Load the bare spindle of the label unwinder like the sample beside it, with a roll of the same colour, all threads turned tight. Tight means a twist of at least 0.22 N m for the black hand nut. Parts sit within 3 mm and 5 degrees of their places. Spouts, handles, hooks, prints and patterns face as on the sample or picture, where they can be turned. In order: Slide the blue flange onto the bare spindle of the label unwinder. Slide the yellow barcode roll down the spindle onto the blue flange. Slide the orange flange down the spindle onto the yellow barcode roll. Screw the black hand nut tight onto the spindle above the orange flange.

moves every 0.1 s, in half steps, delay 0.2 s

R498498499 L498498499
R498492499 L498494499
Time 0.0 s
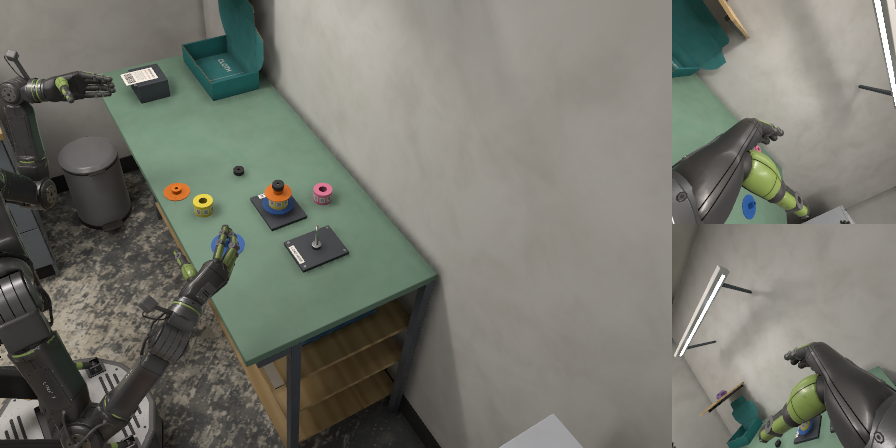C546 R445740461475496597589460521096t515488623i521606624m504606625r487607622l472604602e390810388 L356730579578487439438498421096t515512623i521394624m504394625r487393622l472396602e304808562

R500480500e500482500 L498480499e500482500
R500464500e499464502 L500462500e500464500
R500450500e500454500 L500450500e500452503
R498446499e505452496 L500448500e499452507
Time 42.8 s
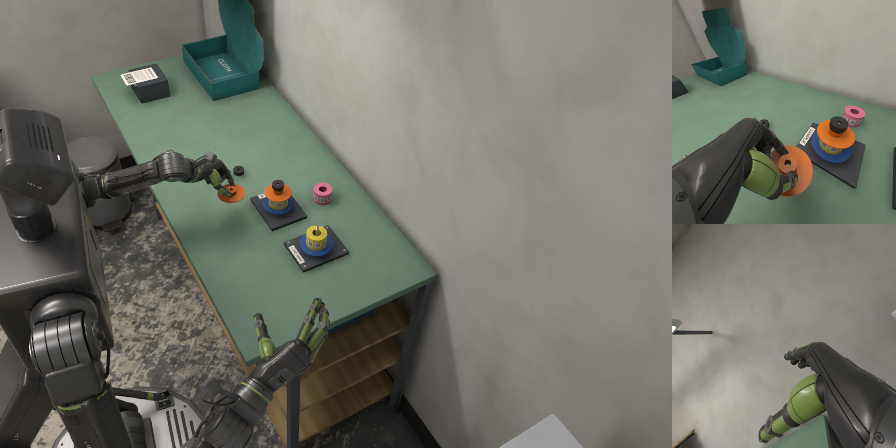C546 R494723406499496600591460500096t515488623i521606624m504606625r487607622l472604602e423793348 L446799564554584495489501401013t515474624i515436625m507455563r490457556l478458551e346789542

L588472456500504500500t501490498i502510497
L588474456500504500500t501494499i501506498
L588474456500504500500
L587474458500504500500
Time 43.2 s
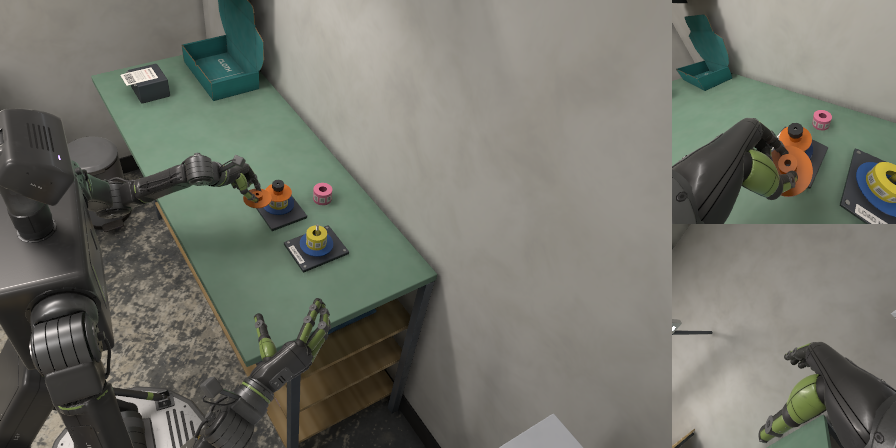C546 R494724406499496600592460500096t515488623i521606624m504606625r487607622l472604602e423793348 L466793554554584493486500401013t515474624i515436625m507455563r490457556l478458551e369791540

L588474456500504500500
L588476456500504500500i501507498e587476473
L588484456499504497500t501491498i502509498e579472470
L585494457499504497500t501489497i502511497e570474466
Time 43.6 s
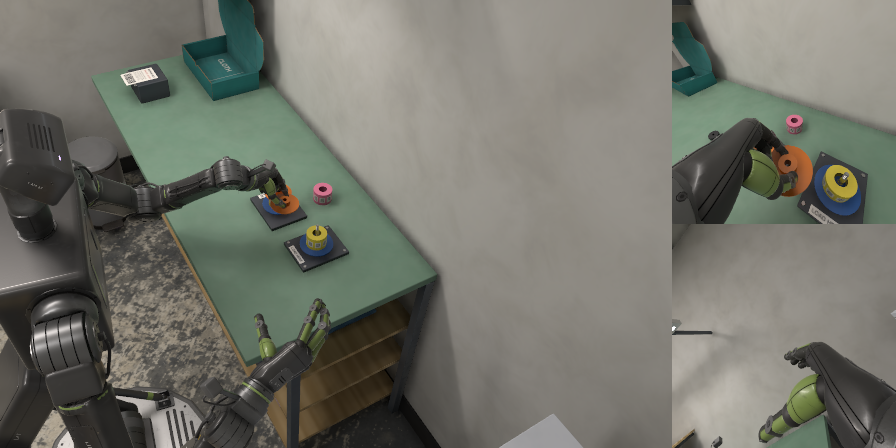C546 R494724405499496600592460500096t515488623i521606624m504606625r487607622l472604602e423793348 L485788545553584492483501401014t515475624i515436625m507455563r490457556l478458551e391789535

L571514464t501487497i502512497
L551530475t501486497i501514496
L525534489500500500500t501484496i502516495
L505528498
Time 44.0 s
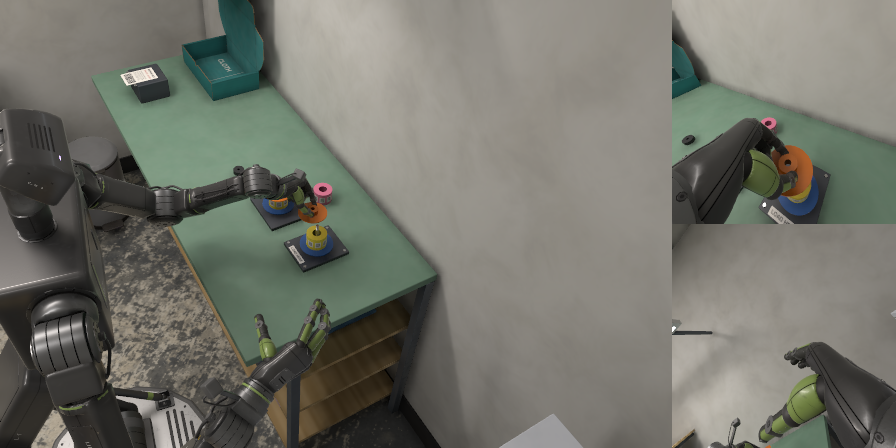C546 R494724405499496600592460500096t515488623i521606624m504606625r487607622l472604602e422793348 L504787536553584490481500402013t515474624i516436625m507455563r490457556l478458551e406783528

L495518502t501487497i502513496
L496508500t501493498i501508498
Lt501494499i501506499
hold
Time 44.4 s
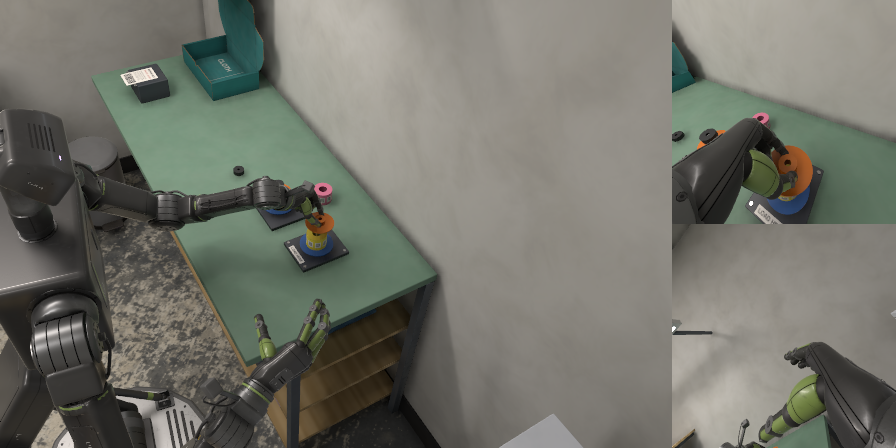C546 R494724405498496600592460500096t515488623i521606624m504606625r487607622l472604602e422793348 L508794534553584490481501402013t515474624i515436625m507455563r490457556l478458551e407784525

Li501507498
hold
hold
hold
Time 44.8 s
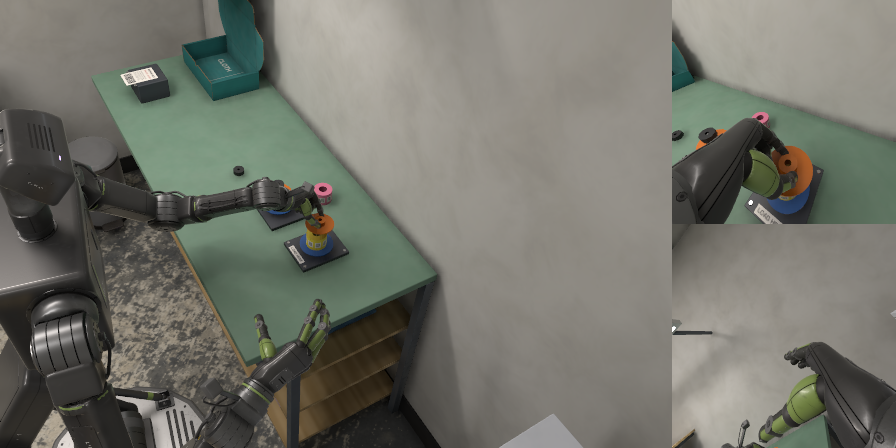C546 R494724405498496600592460500096t515488623i521606624m504606625r487607622l472604602e422793348 L508794534553584490481501402014t515474624i516436625m507455563r490457556l478458551e407784525

L497496503
L494496504
hold
hold
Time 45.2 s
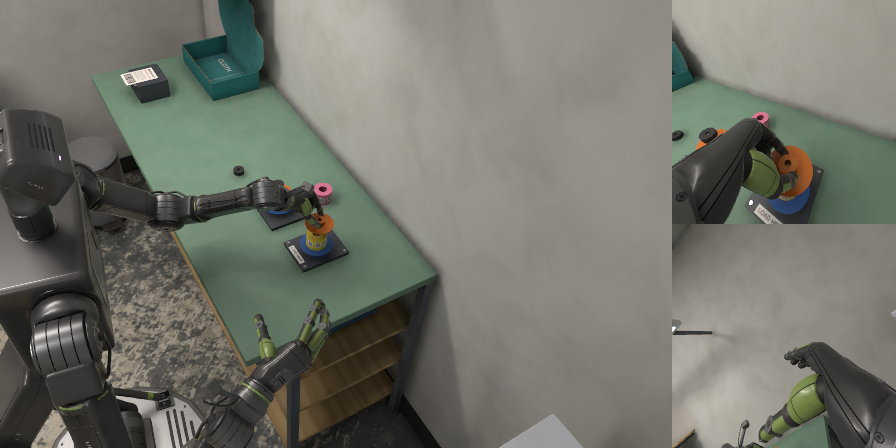C546 R494724405498496600592460500096t515488623i521606624m504606625r487607622l472604602e422793348 L508794534553584490481500402014t515475624i515436625m507455563r490457556l478458551e407784525

hold
L493498501501500498500
L490498502
L492504503
L495510502
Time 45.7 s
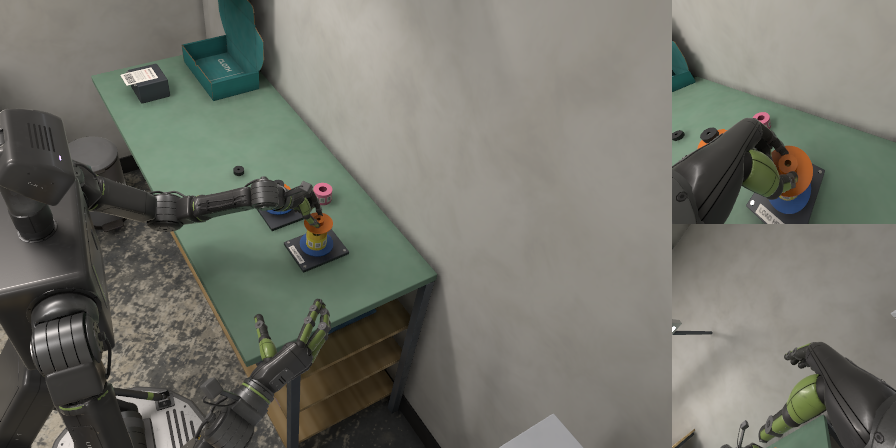C546 R494724405498496600592460500096t515488623i521606624m504606625r487607622l472604602e422793348 L507794534553584490481501402014t515475624i515436625m507455563r490457556l478458551e406785525

L497514501
L497518501
L497524501
L497530501
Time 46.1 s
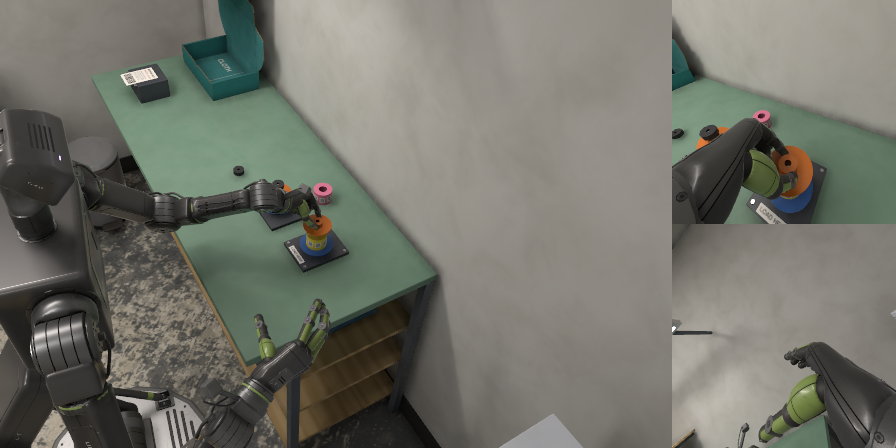C546 R494724405498496600592460500096t515488623i521606624m504606625r487607622l472604602e422793348 L506797534553584490481501402014t515475624i515436625m507455563r490457556l478458551e405786525

L497526501
L497520501
L497510501
L497504501
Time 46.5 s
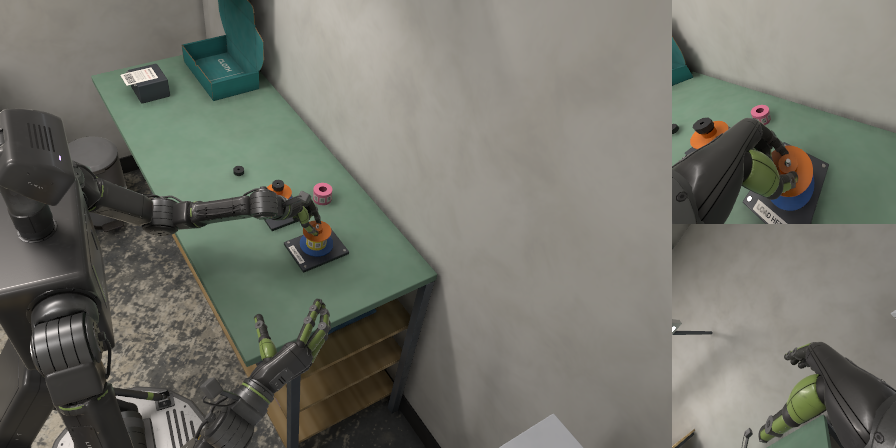C546 R494724405498496600592460500096t515488623i521606624m504606625r487607622l472604602e422793348 L506803534553584490481501402014t515475624i515436625m507455563r490457556l478458551e403788524

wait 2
Lt500495499i500505499
Lt500498500i500502500
L497498501500498500500t500501500i500499500
Lt500503500i500497500
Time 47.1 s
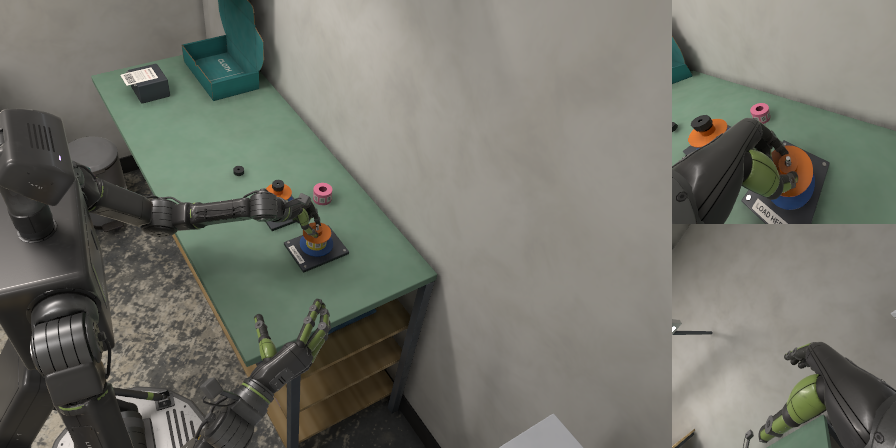C546 R494724405498496600592460500096t515488623i521606624m504606625r487607622l472604602e422793348 L506804534553584490481501402014t515475624i515436625m507455563r490457556l478458551e403788524

Lt500505500i500495500
Lt500508500i500490500m500502503r500502503l501502503
Lm500500506r500501503l500501503
Lt500505500m500500506r500502506l500501504
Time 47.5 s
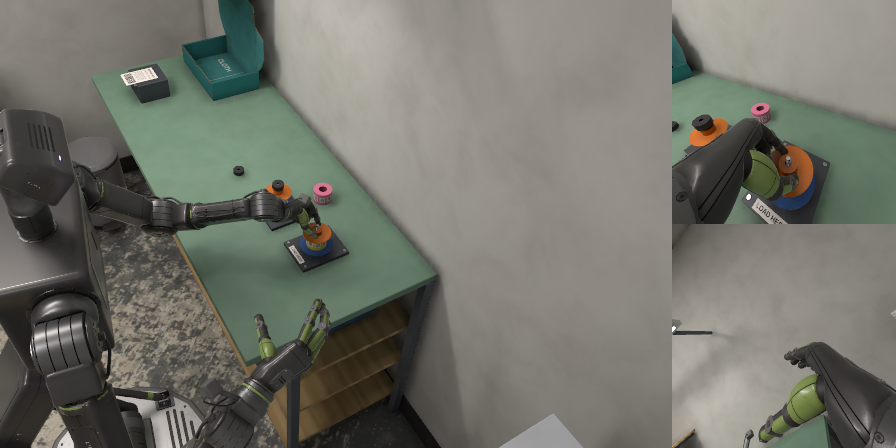C546 R494724405498496600592460500096t515488623i521606624m504606625r487607622l472604602e422793348 L506804534553584491482501402020t515479624i515432625m507455563r490457556l478458551e403788524

Lt500501500m500500506r500501504l500501502
L497496501t500505500i500494500m500501505l501502504
L497482501t500508500i500489500m500501504r500500502
L497464501r500500502l501501503e508488510
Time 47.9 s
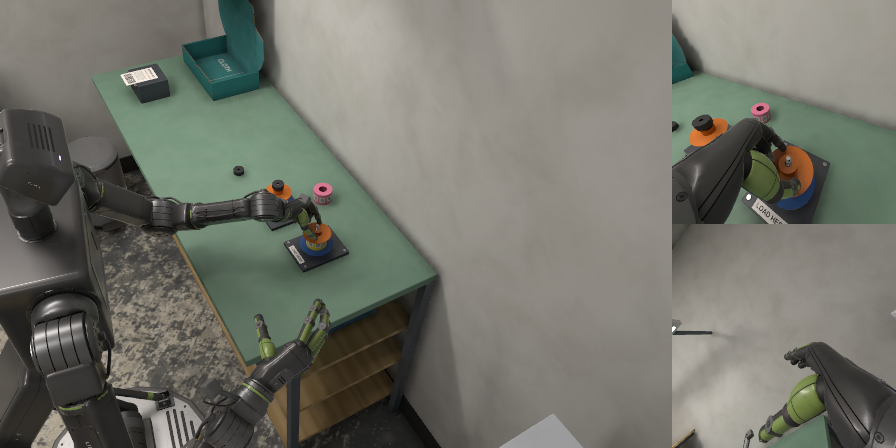C546 R494724405498496600592460500096t515488623i521606624m504606625r487607622l472604602e422793348 L506804534553584491482501402029t515484625i515424625m507456571r490459562l478460555e403788524

L495440506r500500502e515480516
L487422514497498501500r500500502e518476519
L473422532498494505500l500499501
L455432550498490510500
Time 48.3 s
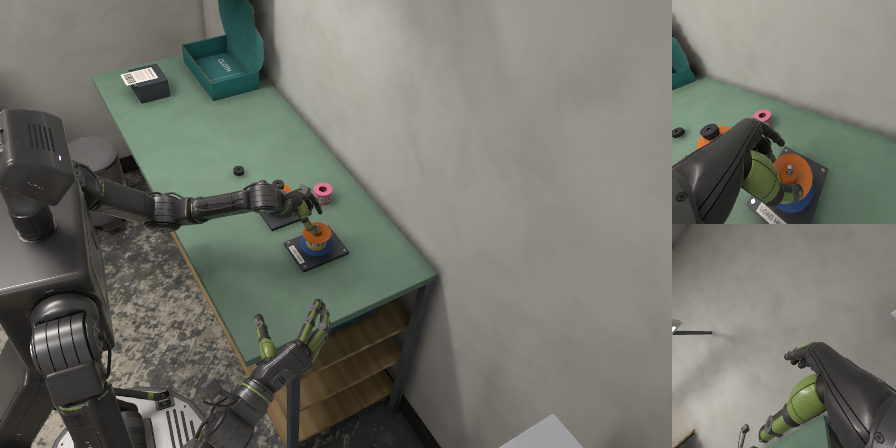C546 R494724405498496600592460500096t515488623i521606624m504606625r487607622l472604602e422793348 L506795535554584491482501402041t515492625i515414625m507457574r490459564l479462559e405786525

L444454567499486513500
L435474576498484514500r500501501
L434492578496482518500
L433502580496482518500e476486538
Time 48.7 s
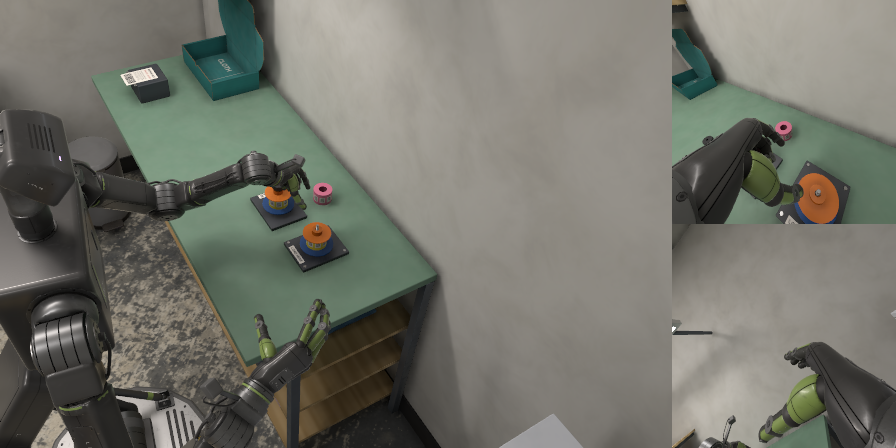C546 R494724405498496600592460500096t515488623i521606624m504606625r487607622l472604602e423793348 L496783547548588494491499400042t515492624i515414625m507457574r490459565l478461559e406781531

L433508580497482516500e472486538
L433510580497482516500e471488535
L434510578499482517500
L434510578499482517500
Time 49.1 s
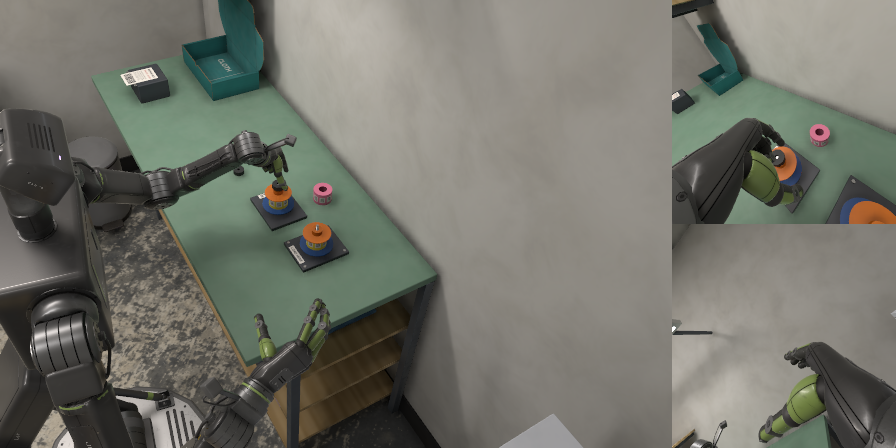C546 R494723405498496600592460500096t515488623i521606624m504606625r487607622l472604602e422793348 L481784564537593498505496400042t515492624i515414625m507457574r490460566l478461560e400779539

L434510578496480518500
L435508576496480518500
L434508578499482517500
L436512579499482517500
